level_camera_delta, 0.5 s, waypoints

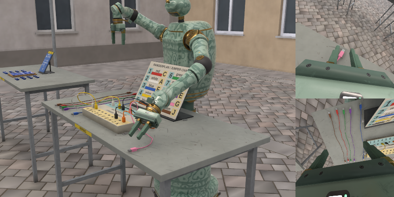R -195 161 2172, 0 100 0, 60 0 -80, 110. L -54 476 1282, -53 56 -63, -79 -7 60, 33. Base. Camera 1395, 0 24 97, 100 1 0

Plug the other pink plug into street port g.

R500500500 L500551498492507493500 B500500500
